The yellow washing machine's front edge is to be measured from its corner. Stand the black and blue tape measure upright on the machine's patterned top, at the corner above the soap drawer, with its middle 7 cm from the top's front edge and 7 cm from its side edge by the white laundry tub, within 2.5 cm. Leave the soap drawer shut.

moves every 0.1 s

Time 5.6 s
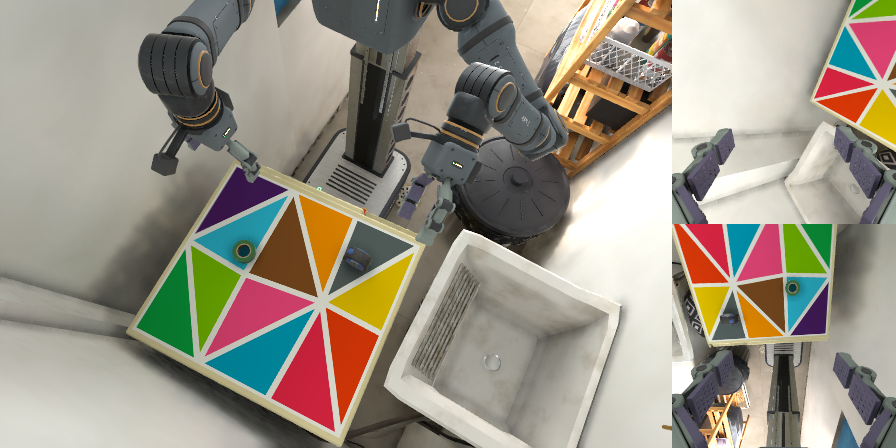C570 R453655334500600500413500550106e465621412 L529657304461556427491577563106e605683369

L474606511517489516500
L479604516520485521500
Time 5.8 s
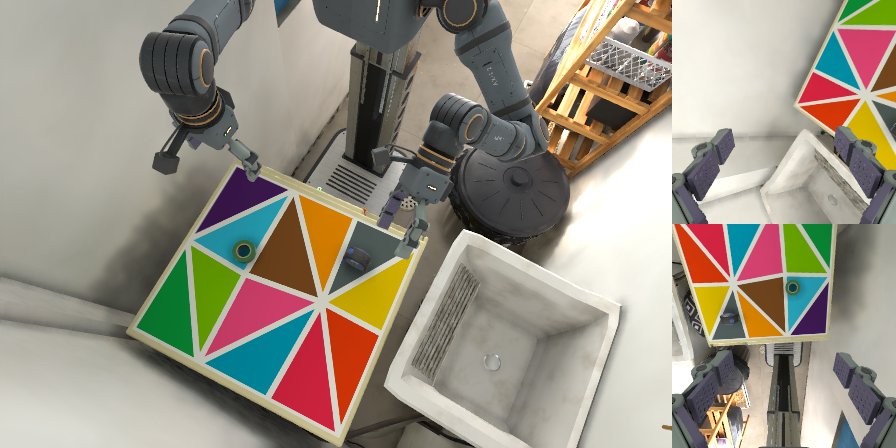C570 R454654334500600500413500550106e465621413 L523675305460559430482570569106e602694374

L486600521521482522500
L492594526521480522500
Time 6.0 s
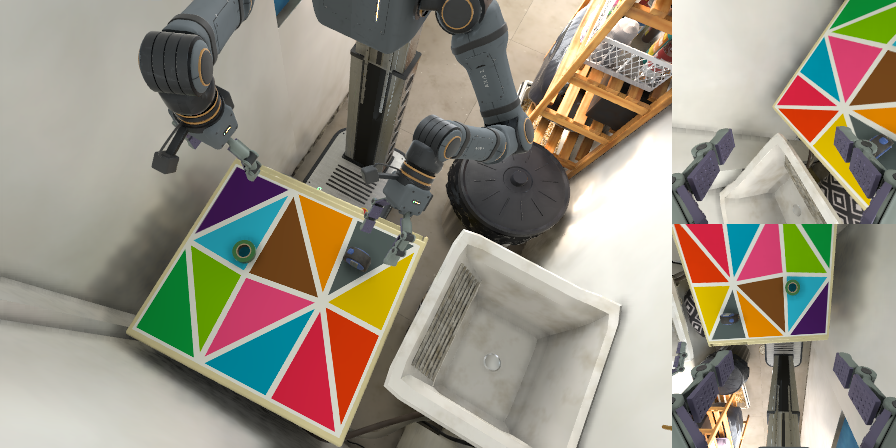C570 R453655334500600500413500550106e465621413 L519692308459562433466558574106e600704382

L498587531520479520500
L502580534519479518500
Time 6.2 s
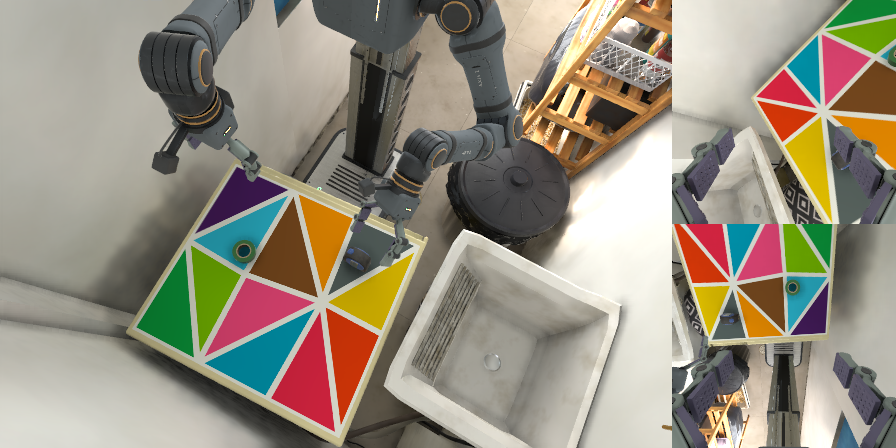C570 R454655334500600500413500550106e465621413 L518707312459564435450544575106e599712392

L506572535517480516500
L509564535516481514500
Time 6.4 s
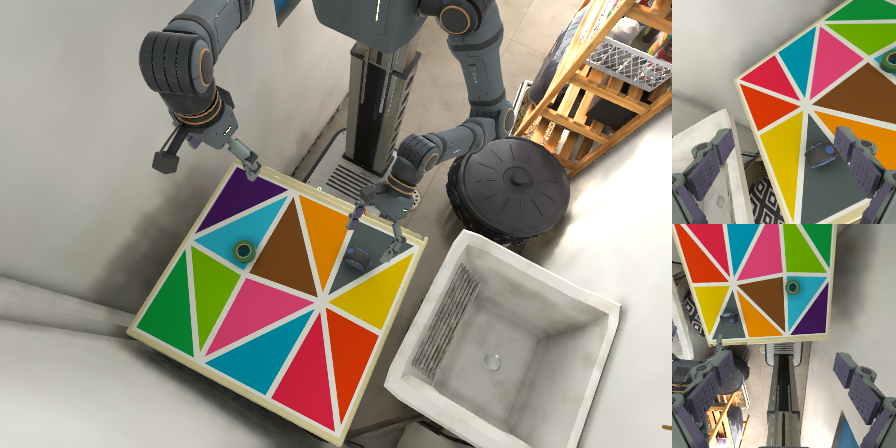C570 R454654334500600500413500550106e465621412 L518720318460567437438530572106e598717403

L511556534514482512500
L512549532513483511500
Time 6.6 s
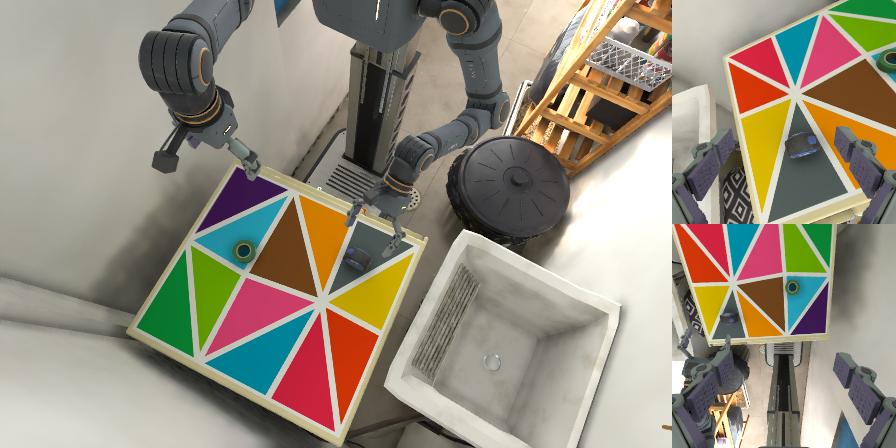C570 R454654334500600500413500550106e465621412 L519730324461569439428519567106e598720412

L513542530511485509500
L513534526509487507500
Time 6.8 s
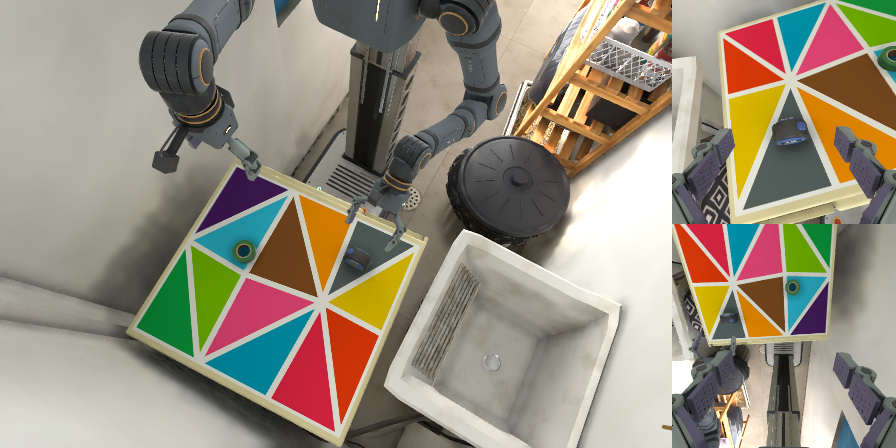C570 R454655334500600500413500550106e465621412 L521738329463571440421510561106e598721420

L512527522507489506500
L510521518506491504500
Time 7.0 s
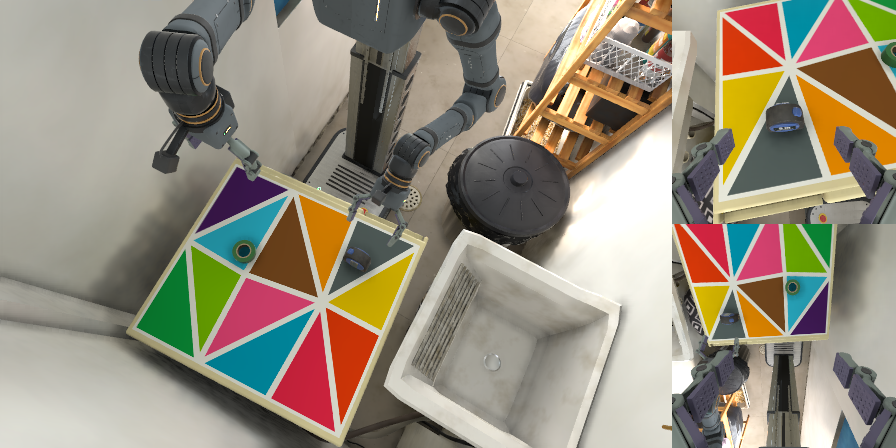C570 R454655334500600500413500550106e465621412 L523743333464572440417505555106e598721426

L508515514504493503500
L506509509503496502500
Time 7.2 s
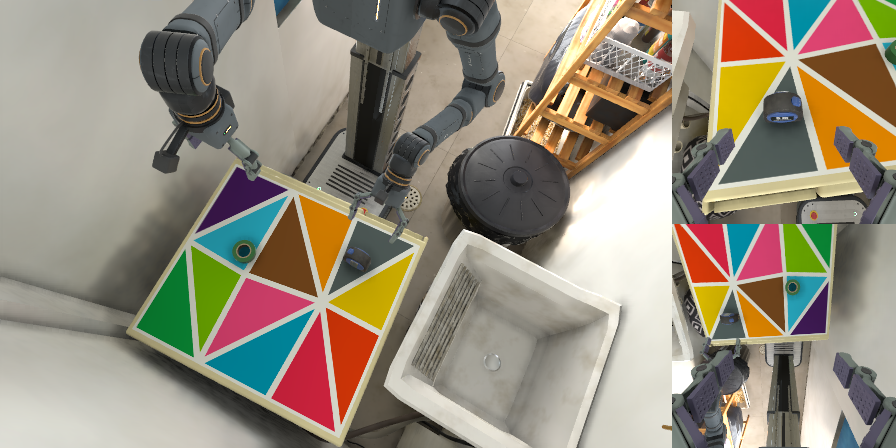C570 R454655334500600500413500550106e465621412 L524746336466573441414501552106e598721429

hold
hold
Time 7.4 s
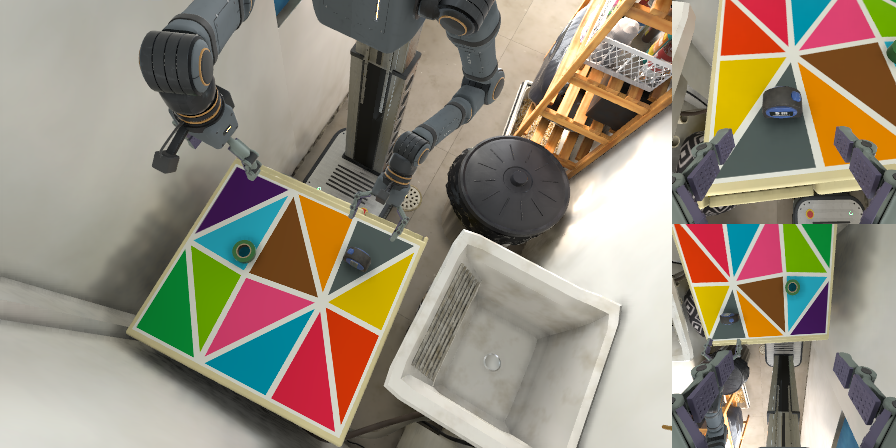C570 R454655335500600500413500550106e465621412 L524747337466573441413500550106e598721430

hold
hold
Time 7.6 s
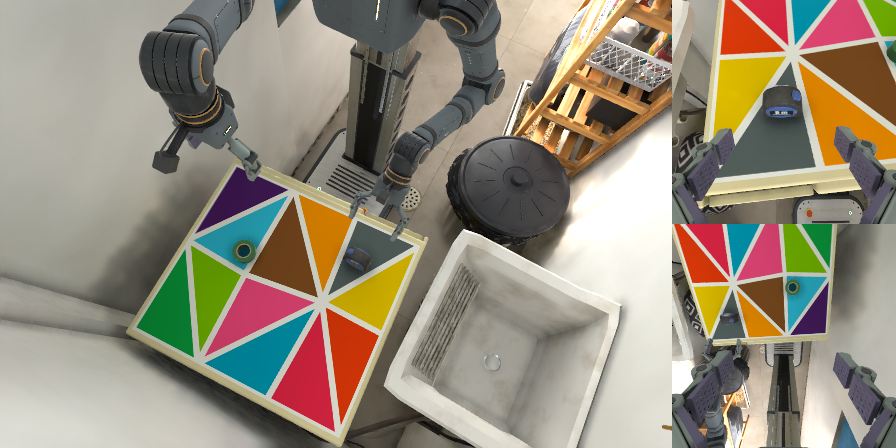C570 R454655334500600500413500550106e465621412 L524747337466573441413500550106e598721430

hold
L503500501
L504500501
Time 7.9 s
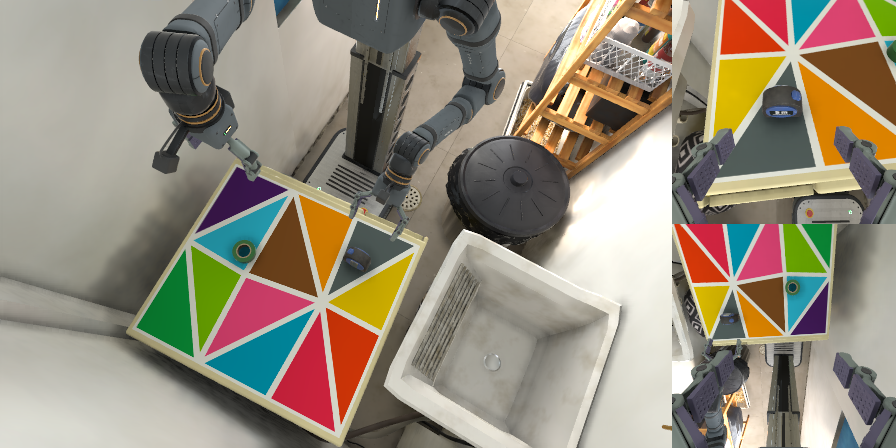C570 R454655334500600500413500550106e465621412 L524747337466573441414500550106e598721430

hold
L504499500
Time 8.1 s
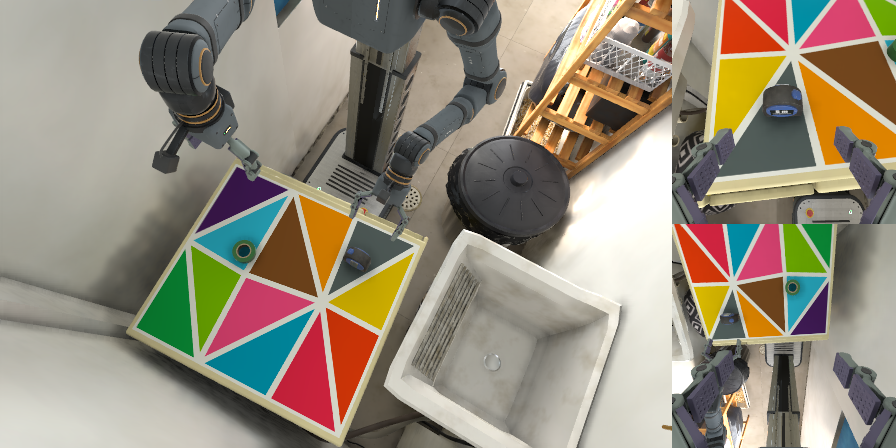C570 R454655334500600500413500550106e465621412 L525747337466573441414500550106e599721430

hold
hold
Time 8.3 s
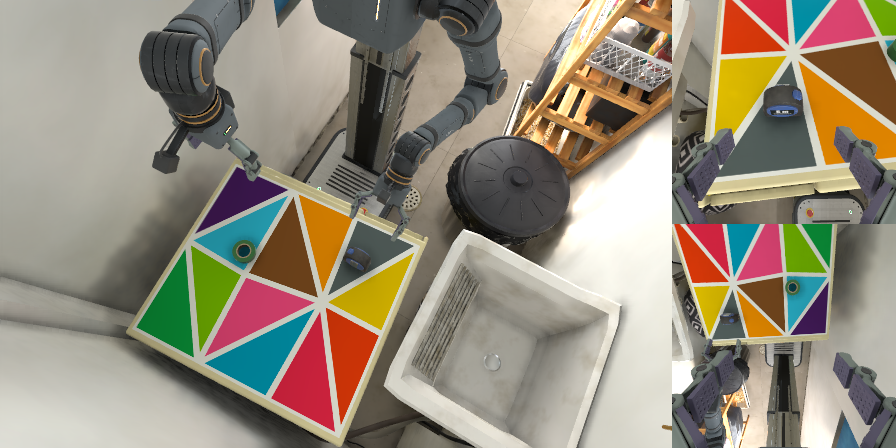C570 R454655334500600500413500550106e465621412 L525747337466573441414500550106e599721430

hold
L498511491
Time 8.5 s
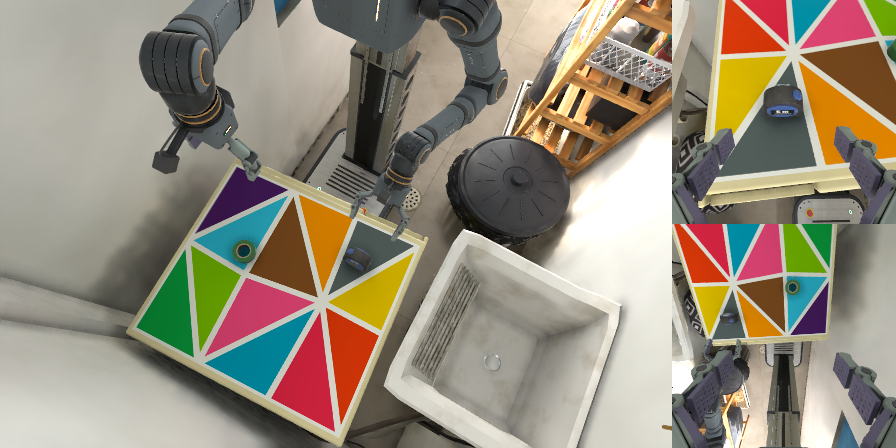C570 R454655334500600500413500550106e465621412 L525747337466573441414500550106e599721430

L493523482
L488533474
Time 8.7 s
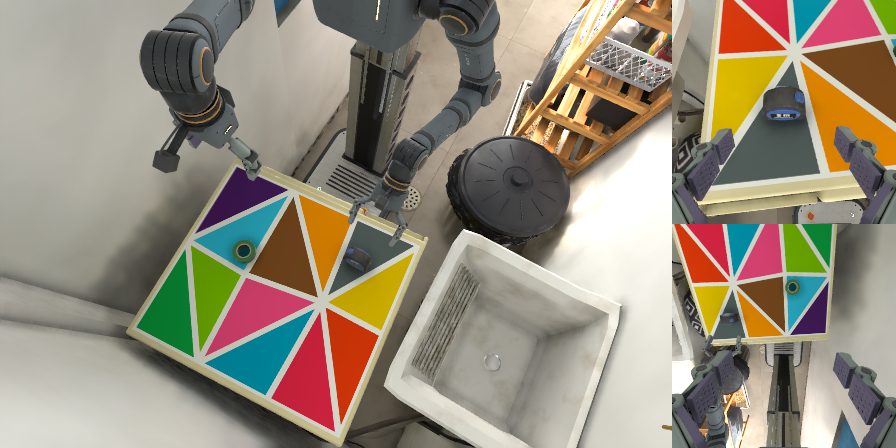C570 R454654335500600500413500550106e465621412 L523752333466573441414500550106e596722430

L485536471
L485535473
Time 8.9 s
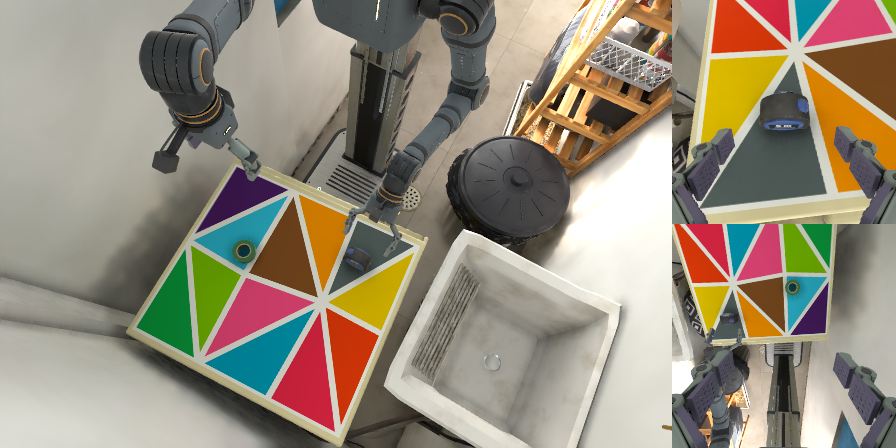C570 R453655334500600500413500550106e465621412 L520758328466574441414500550106e589725428

L487531476
L490524482
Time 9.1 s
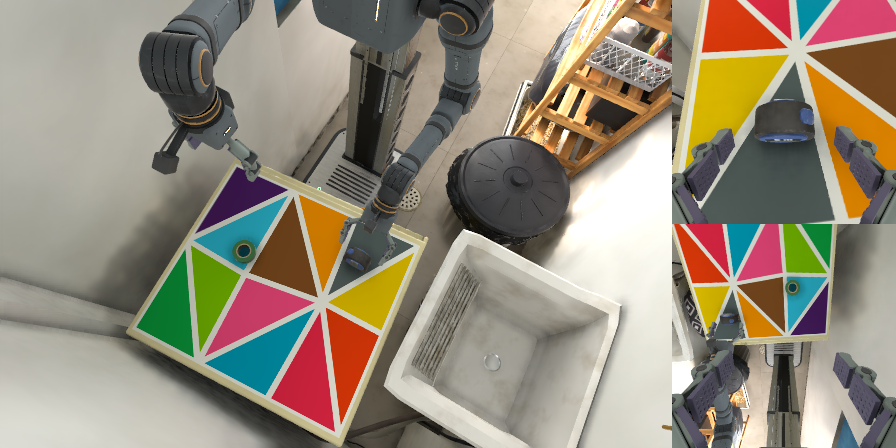C570 R453655334500600500413500550106e465621412 L518763324466574441413500550106e584727426

L493517487499500500460
L496510492499500500460
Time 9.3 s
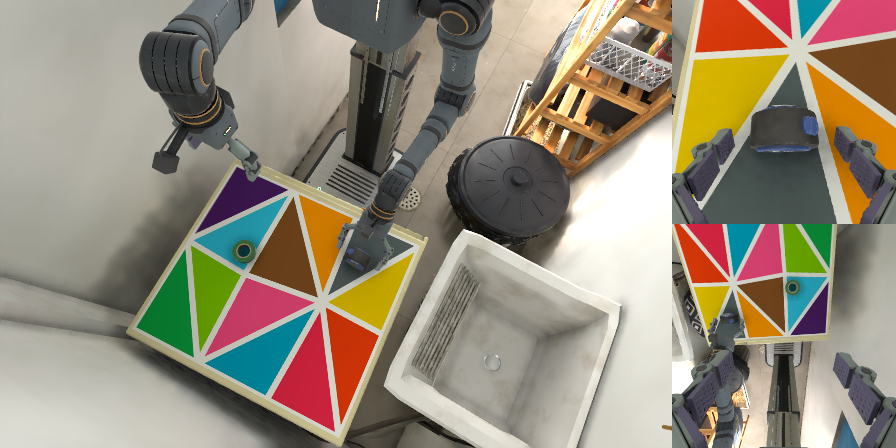C570 R454655334500600500413500550106e465621412 L517766322466573441413500550105e581727425

L499505496500500500460
L501502499500500500460
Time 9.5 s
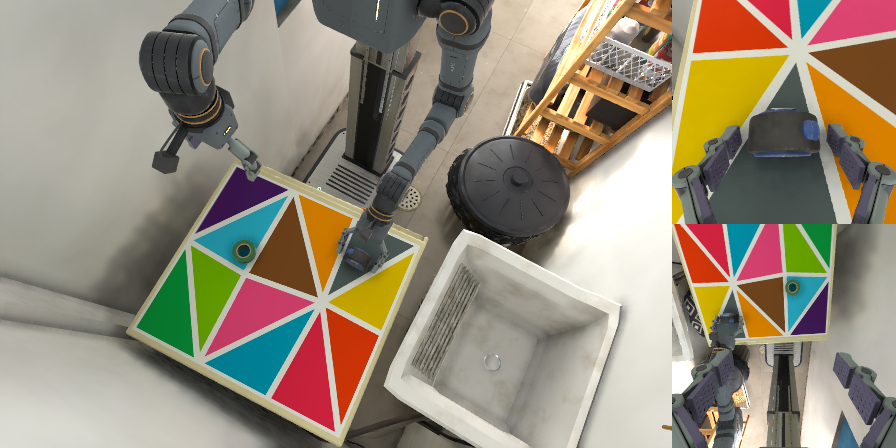C570 R454655334500600500413500550106e465621412 L516767321466573441414500550088e580728424

L502501500500500500460
L502500500500500500460
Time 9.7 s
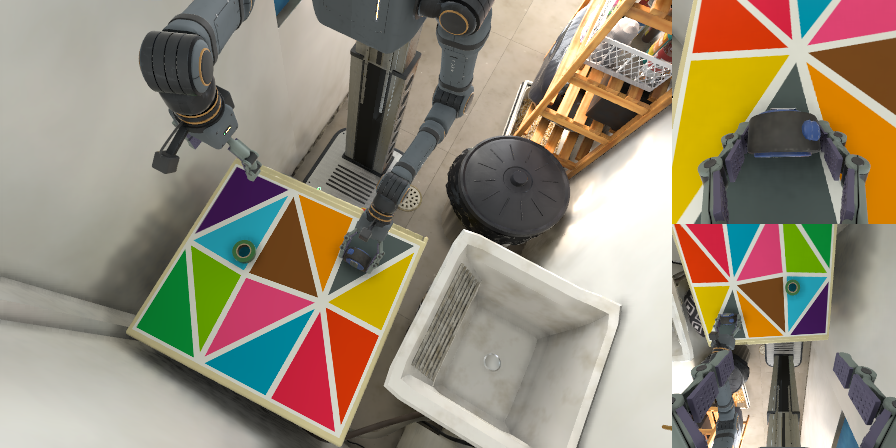C570 R454655334500600500413500550106e465621412 L516767321466573441414500550072e580728424

L502500500500500500490
L502500500500500500490
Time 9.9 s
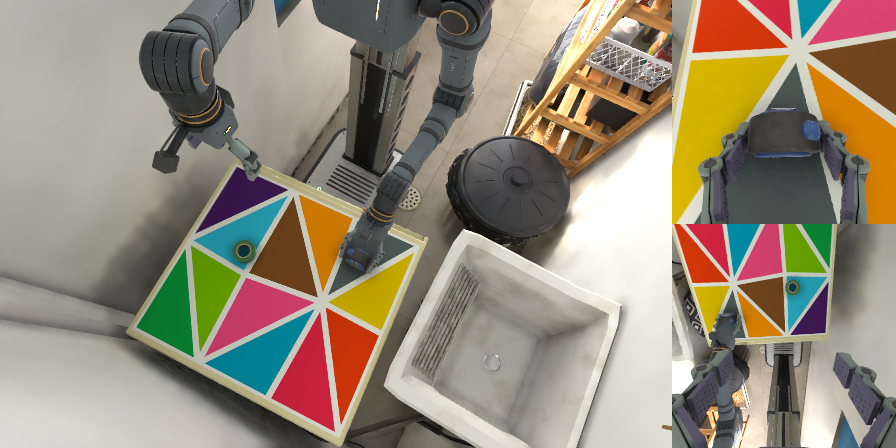C570 R454655334500600500413500550106e465621412 L516767321466573441414500550071e580728424

L502500501500500500490
hold
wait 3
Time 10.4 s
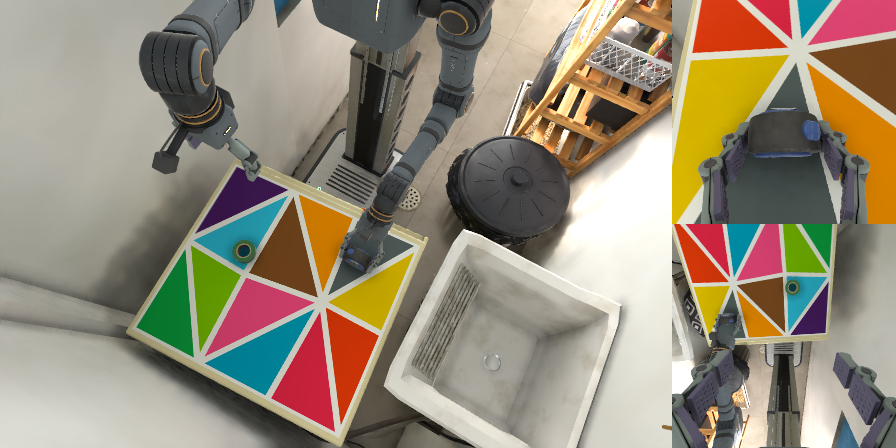C570 R454655334500600500413500550106e465621412 L516767321466573441414500550071e580728424

L504491501500499500500
L508481502500497500500
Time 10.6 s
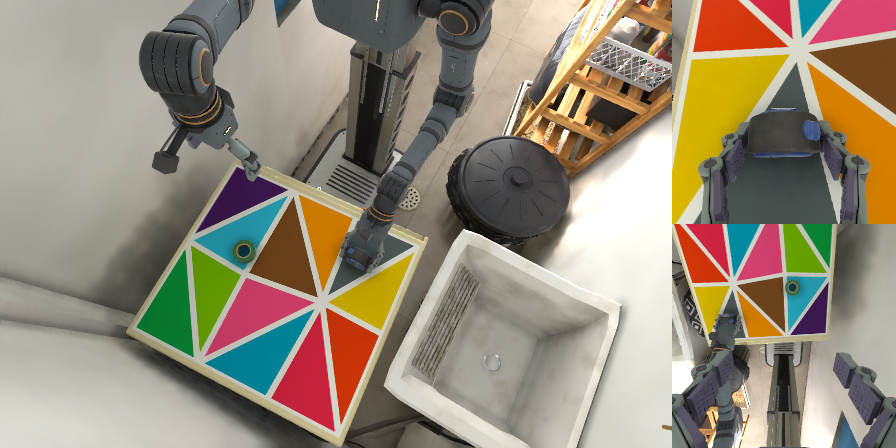C570 R454655334500600500413500550106e465621412 L517766321466573441413500550071e580727424

L518473504500492500500
L528473508501487500500
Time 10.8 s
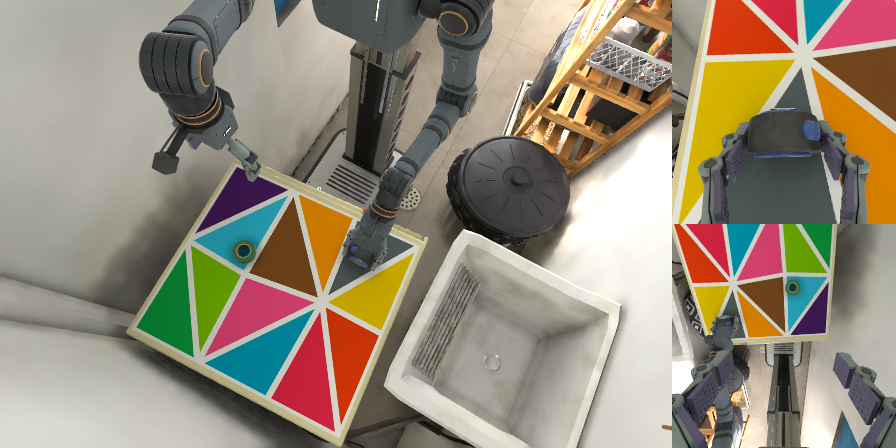C570 R454655334500600500413500550106e465621412 L519761322469574440411500546071e582727424

L537479510501483500500
L542486511500480500500
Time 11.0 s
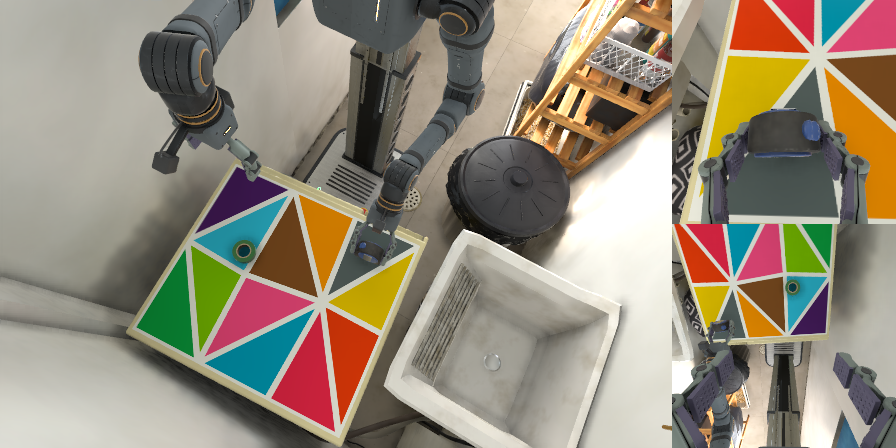C570 R454655334500600500413500550106e465621412 L525758324475574438407500537071e586726425

L545494511499480500500
L545499512499481500500
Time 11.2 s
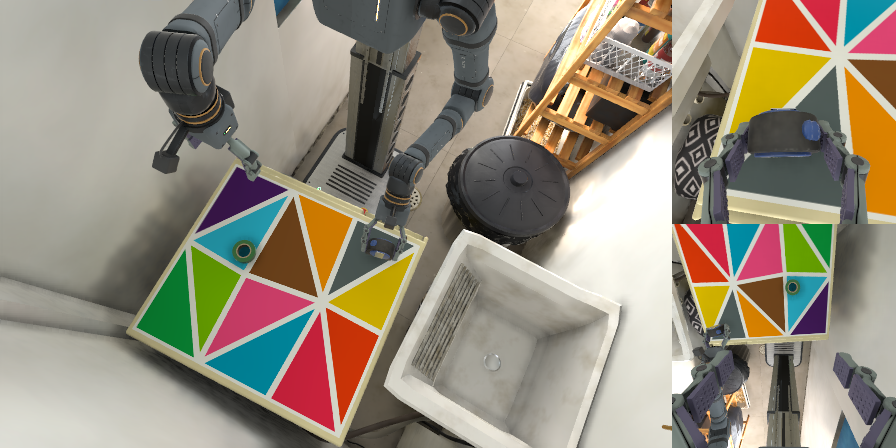C570 R454655334500600500413500550106e465621412 L533757326482574435403499526071e591724427

L541505511499485500500
L534507509499489500500
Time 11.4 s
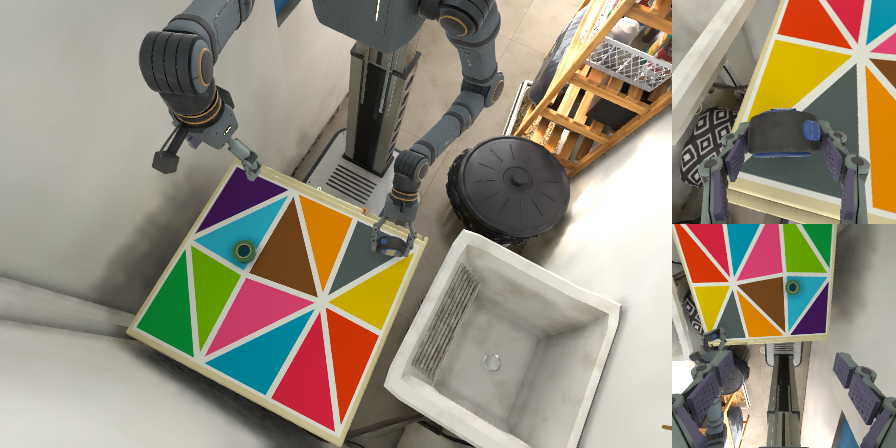C570 R454655334500600500413500550106e465621412 L539758328488574434402499517071e597722429

L522506506
R502501505 L512503503
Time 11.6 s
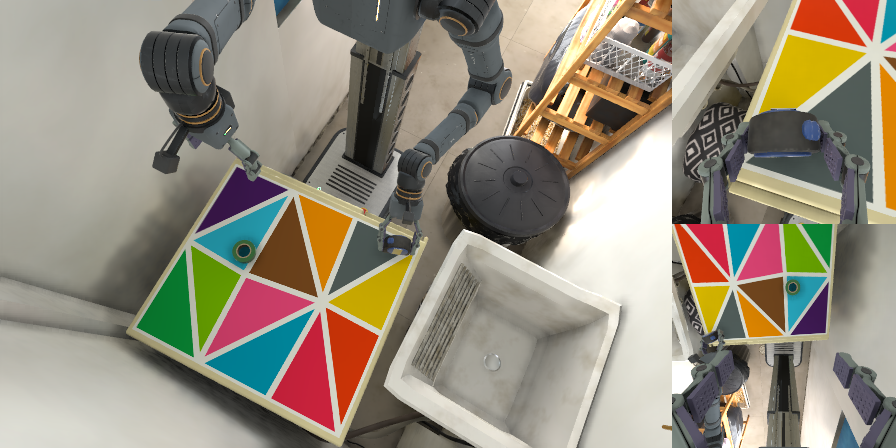C570 R454655334500600500413500550106e465621412 L542759328490573433401499514071e602720429

hold
hold
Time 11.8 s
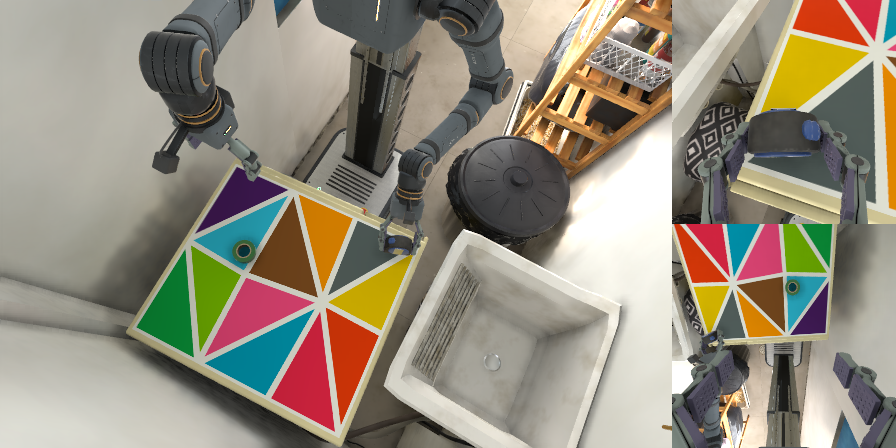C570 R454655334500600500413500550106e465621413 L543759328490573433401500514071e602719429

hold
hold
L502506501
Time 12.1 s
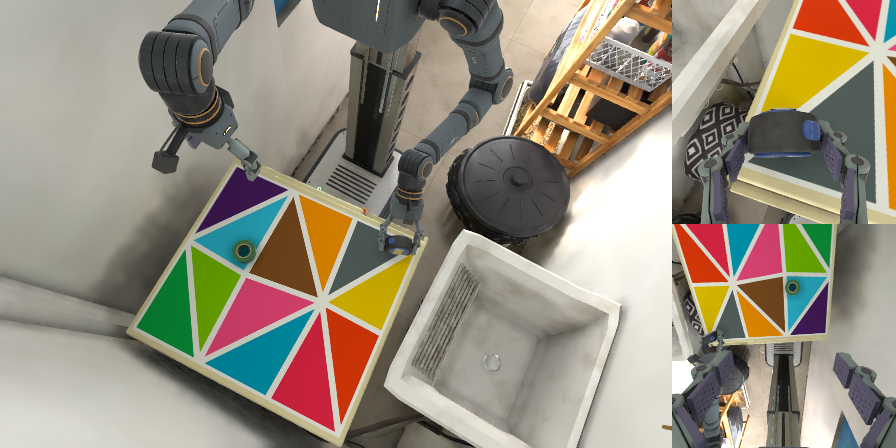C570 R453655334500600500413500550106e465621413 L543759328490573433401500514071e602719429

L502513501
L502517501499499499500
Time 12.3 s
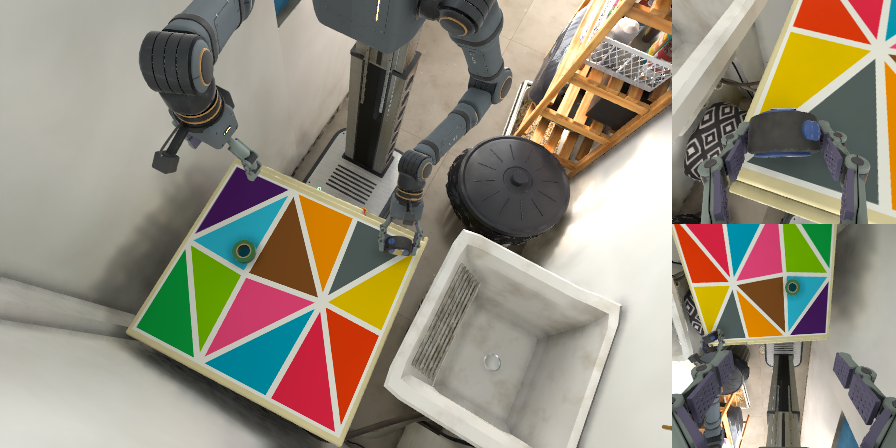C570 R454655334500600500413500550106e465621413 L543761328490573433401500514071e601720430

L502516501
L502513502
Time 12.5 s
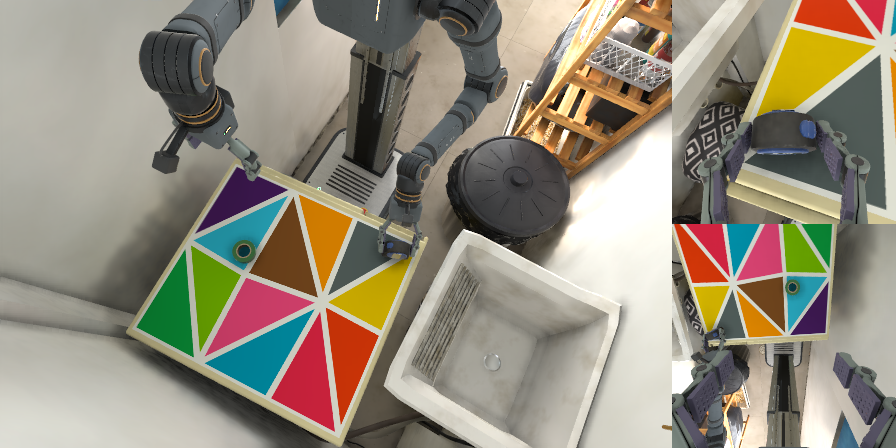C570 R454655334500600500413500550106e465621413 L543764328491573432401501513071e599721432

L503511501
hold
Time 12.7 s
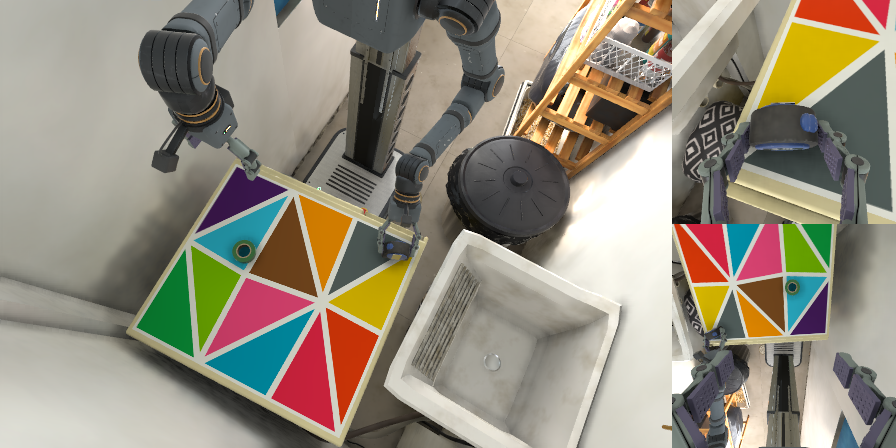C570 R453654335500600500413500550106e465621413 L543766329492573432401501513071e598721433

L502504500
hold
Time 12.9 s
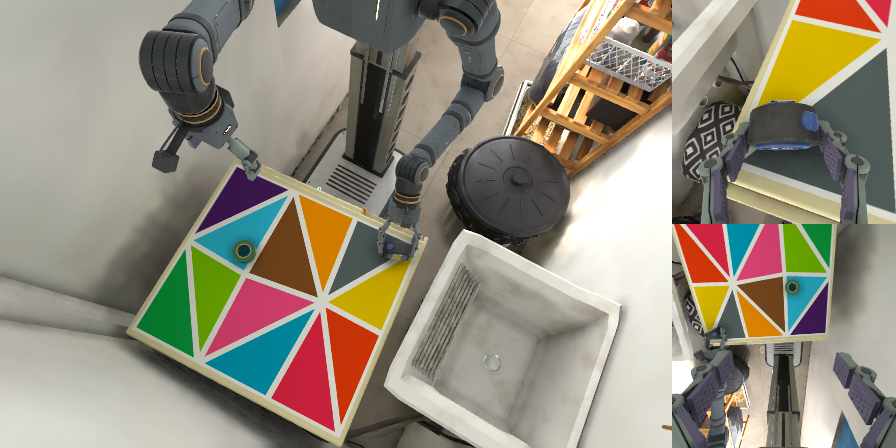C570 R453655335500600500413500550106e465621413 L543767328492573432401501513071e598721433

hold
hold
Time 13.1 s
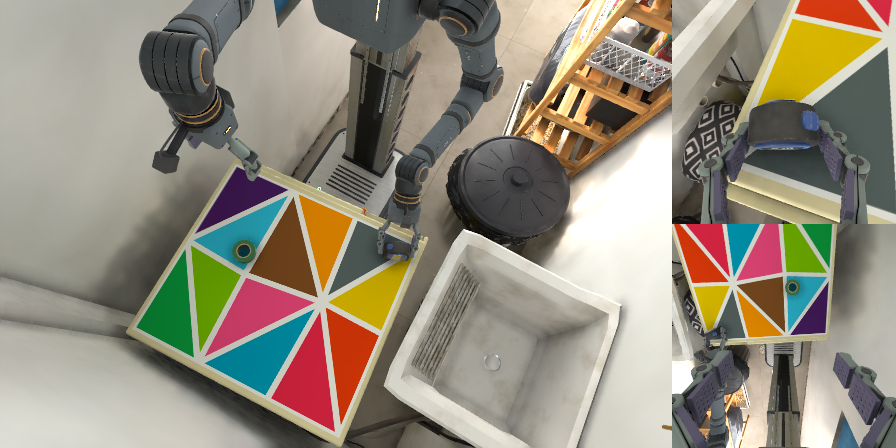C570 R454655334500600500413500550106e465621413 L543767328492573432401501513071e597721433

L502500500500500500535
hold
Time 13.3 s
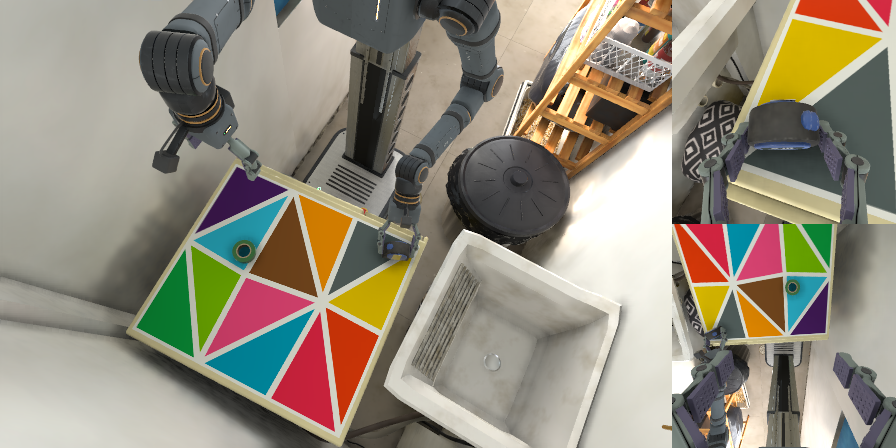C570 R454655335500600500413500550106e465621413 L543767328492573432401501513073e597721433

hold
hold
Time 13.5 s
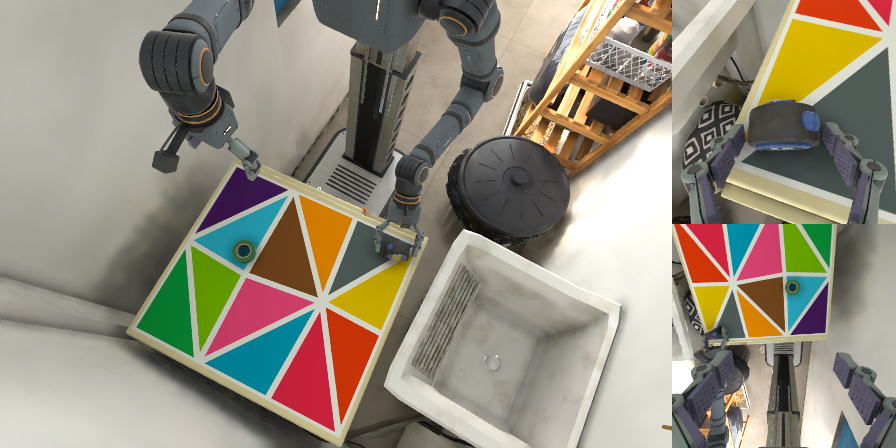C570 R454655335500600500413500550106e465621413 L543767328492573432401501513093e597721433

hold
hold
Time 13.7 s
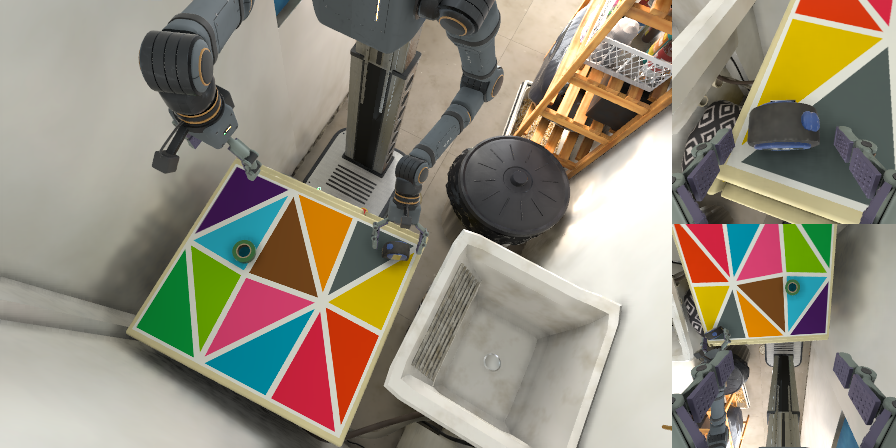C570 R454655335500600500413500550106e465621413 L543767328492573432401501513106e597721433

L502499502
L503494510500501501500
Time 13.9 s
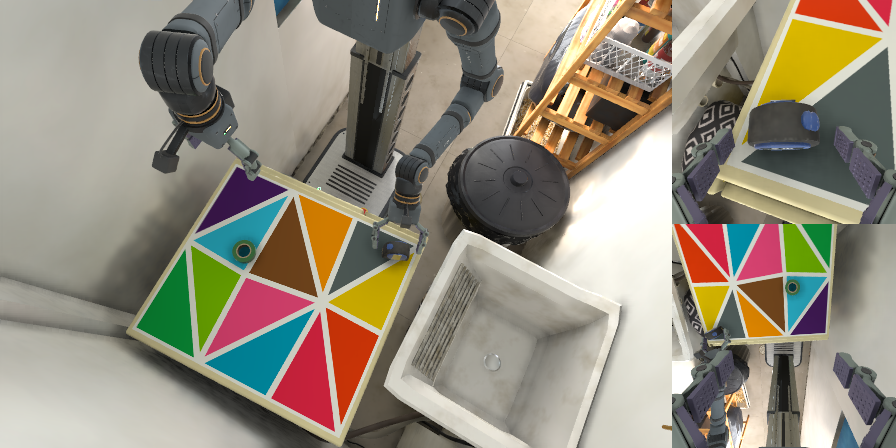C570 R453655335500600500413500550106e465621413 L543767329492573432401501513106e597721433

L505488521
L507483532
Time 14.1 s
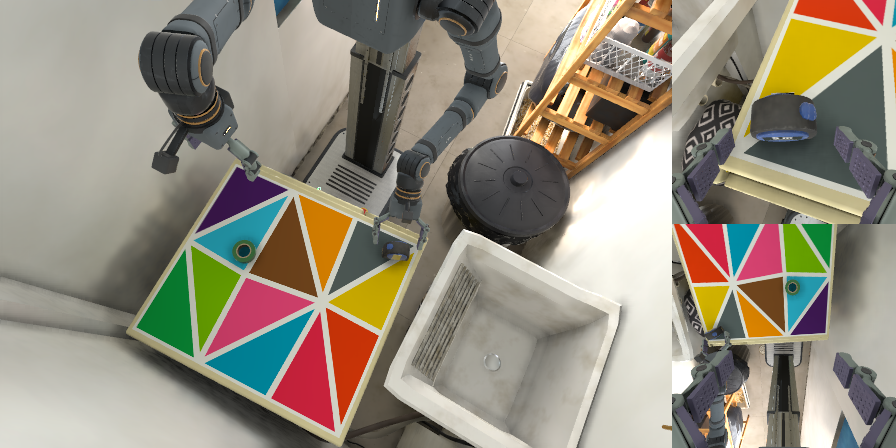C570 R453655334500600500413500550106e465621413 L543765332491573432401500514106e600720434

L508481539
L509483545
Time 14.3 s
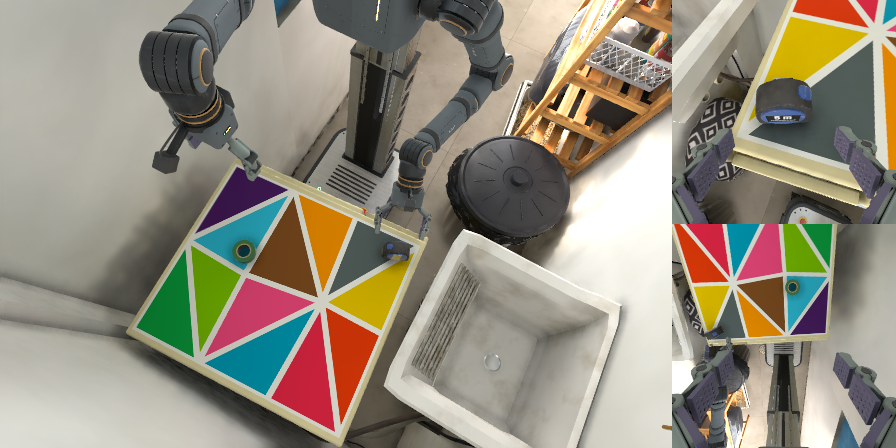C570 R454655335500600500413500550106e465621413 L544761339490573432401500514106e603717439

L509487547
L509491545
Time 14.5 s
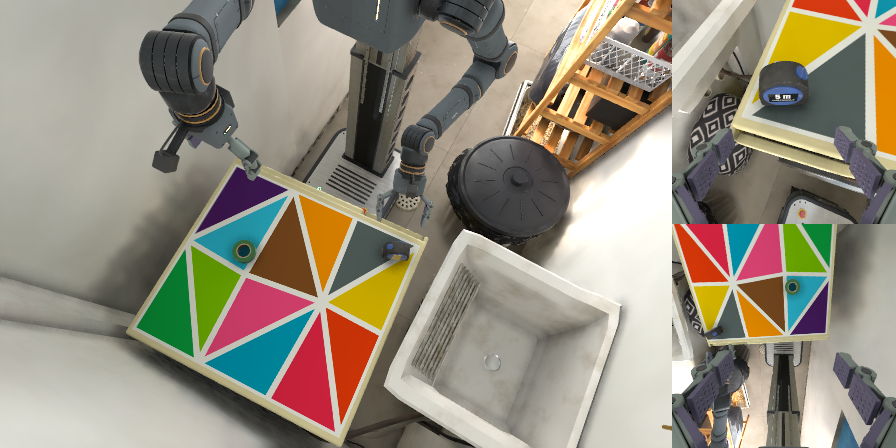C570 R454655335500600500413500550106e465621413 L545759347490573432401500514106e605714446

L508495539
L506497526
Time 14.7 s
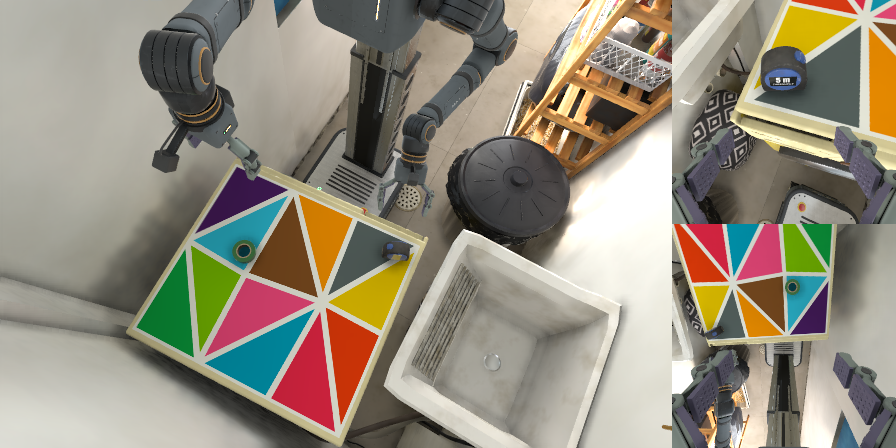C570 R454655335500600500413500550106e465621413 L546758354490573432401500514106e605711454

hold
hold
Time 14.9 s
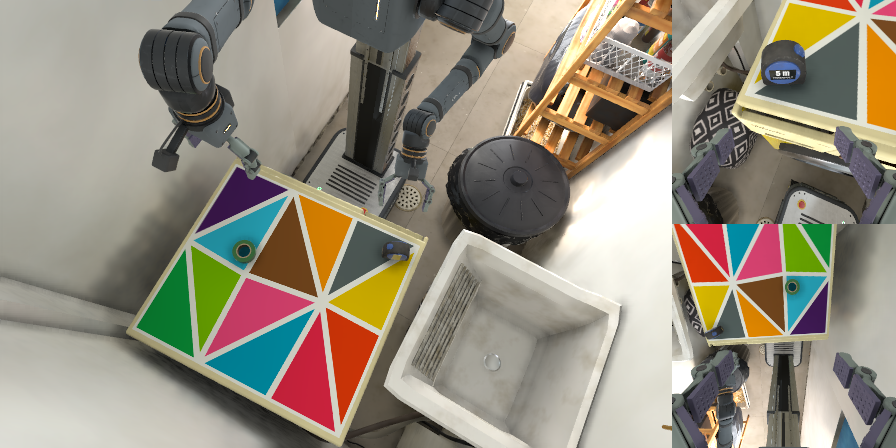C570 R453654335500600500413500550106e465621412 L547758356490573432401500514106e604710458

L503501500
hold
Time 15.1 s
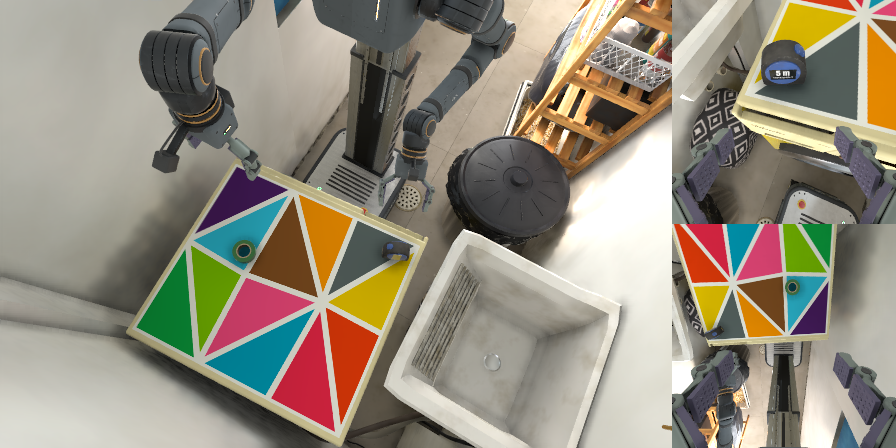C570 R454655335500600500413500550106e465621412 L547758356490573432401500514106e604709458

hold
hold
hold
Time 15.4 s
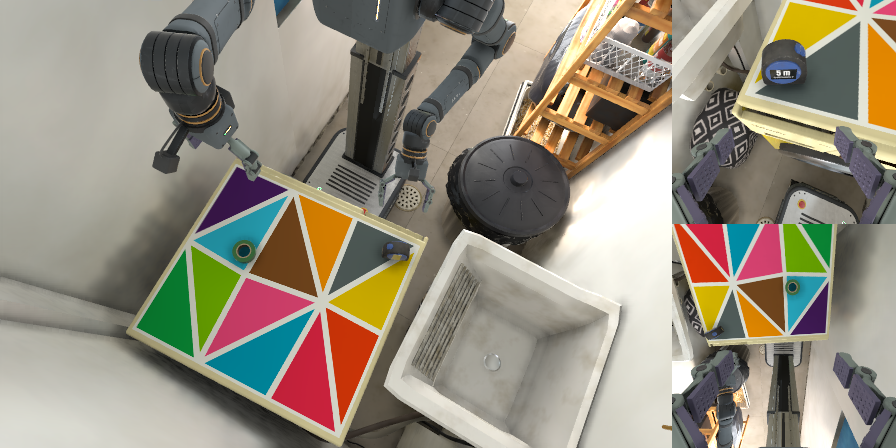C570 R454655335500600500413500550106e465621413 L547758356490573432401500514106e604709458

hold
hold
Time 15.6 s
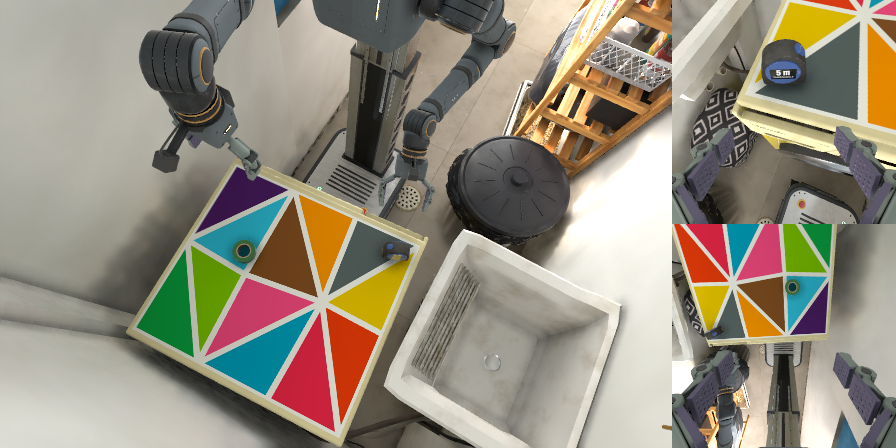C570 R454655335500600500413500550106e465621413 L547758356490573432401500514106e604709458

hold
hold
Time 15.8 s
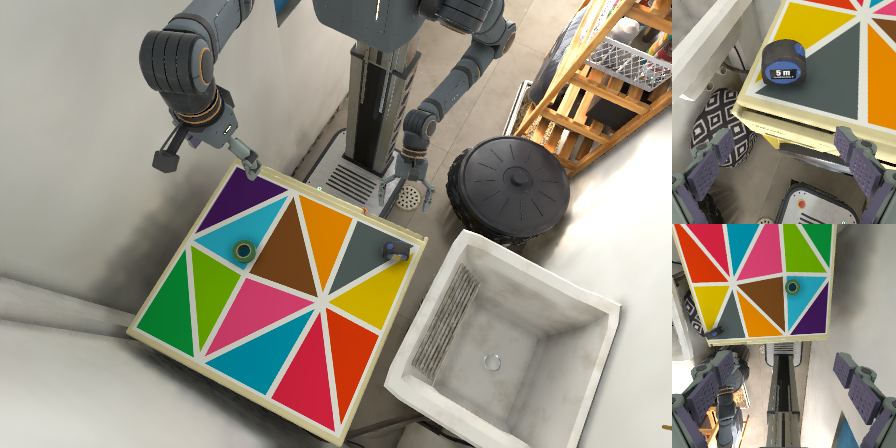C570 R454655335500600500413500550106e465621413 L547758356490573432401500514106e604709458

hold
hold
